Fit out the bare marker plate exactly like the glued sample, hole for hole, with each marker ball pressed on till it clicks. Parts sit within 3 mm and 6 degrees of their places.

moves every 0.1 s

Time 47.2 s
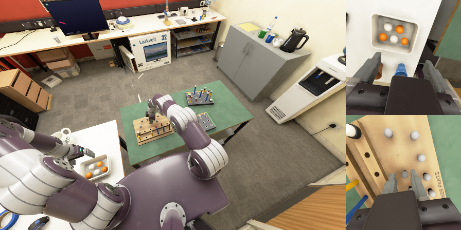C556 R453722382478597494481501598032e493617344 L374680293500600500592500539094e398559277

R501510500
R501519500
R502518500
R502512500
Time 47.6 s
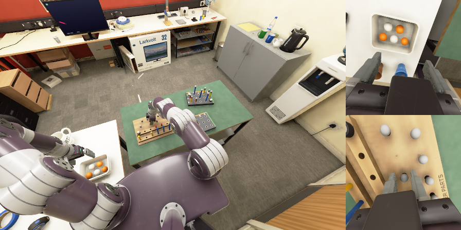C556 R453728383478597494481502598032e493624344 L374680293500600500592500539094e398559277

R501506499
R501501499
hold
hold
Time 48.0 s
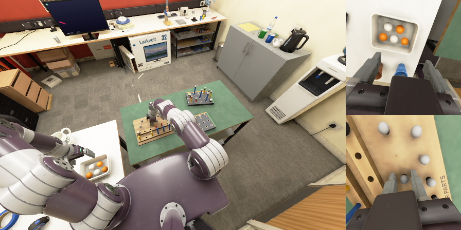C556 R453730383478597494481501598032e493626344 L374680293500600500592500539094e398559277

R501499500
R501499500500500500468
hold
R501499499
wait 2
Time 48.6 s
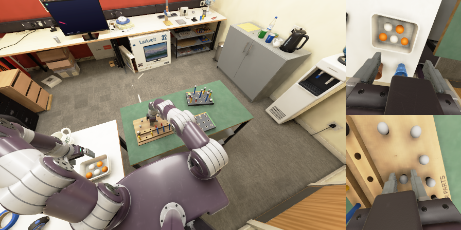C556 R453730383478597494481501598032e493626344 L374680293500600500592500539094e398559277

hold
hold
hold
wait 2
R501493499
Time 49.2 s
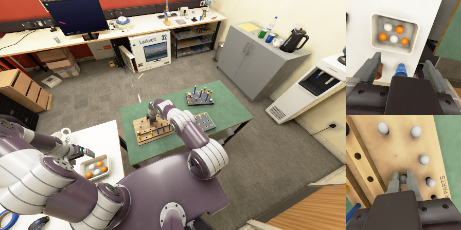C556 R453730383478597494481501598017e493626344 L374680293500600500592500539094e398559277

R501487499
R502480498
R505475496
R510470490
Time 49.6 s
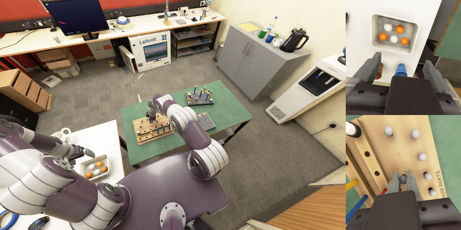C556 R454720382478597495481501598017e493617344 L374680293500600500592500539094e398559277

R516469483
R521476477
R522485475499499500500
R518495480
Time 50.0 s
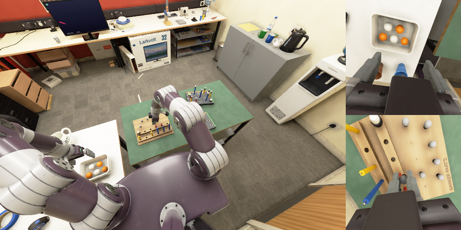C556 R462712373477597495481500598017e496600342 L374680293500600500592500539094e398559277

R513501486
R507502493
hold
hold
hold
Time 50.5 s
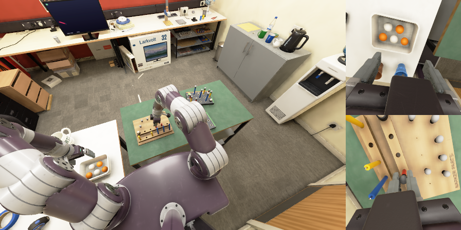C556 R465713370478597494480501598017e497598341 L374680293500600500592500539094e398559277

R502502499
R503504499
R502505499
R502506499
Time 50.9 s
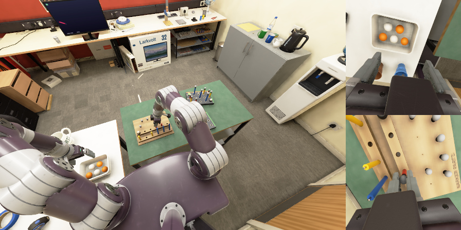C556 R465714370478597494480501598017e497600342 L373680293500600500592500539094e398559277

R501507499
R501507500
R501505499
hold
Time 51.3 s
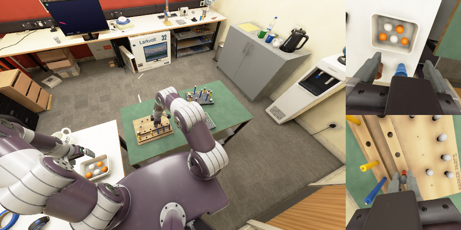C555 R465716370478597494480501598017e497602343 L373680293500600500592500539094e398559277

hold
hold
R502498499
R502490499
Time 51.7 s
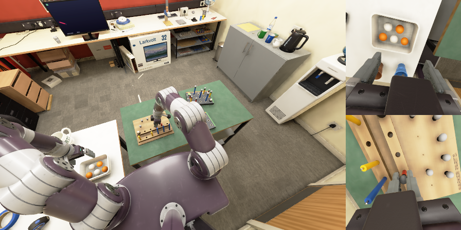C556 R465716370478597494480501598017e497601342 L373680293500600500592500539094e398559277

R501477500
R503468500
R514463501
R527463504500500500500
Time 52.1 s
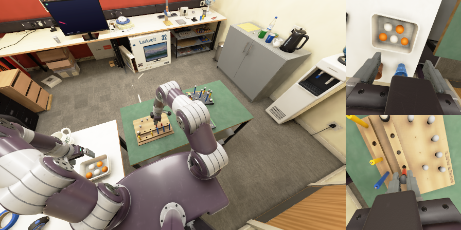C556 R468704370478597495481500598017e500590340 L374680293500600500592500539094e398559277

R538472507
R547482509
R551489509e530487509 Le500501500
R552493508
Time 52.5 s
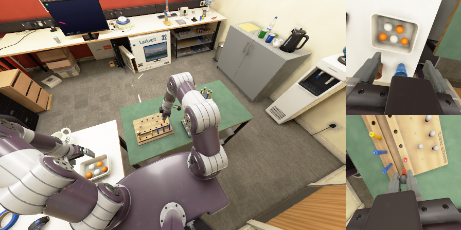C556 R486695374477597495481500598017e512581342 L374680293501600500592500539094e398559277

R552495505
R552495501
R552494498
R552495494
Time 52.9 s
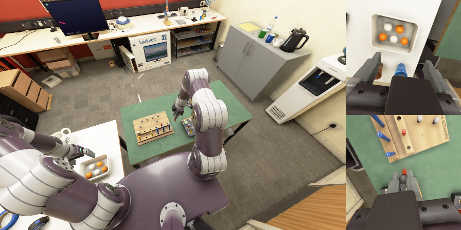C556 R508693376477597495481500598017e526578343 L373680293500600500592500539094e398559277

R552495490
R551496487
R550497484
R549500481
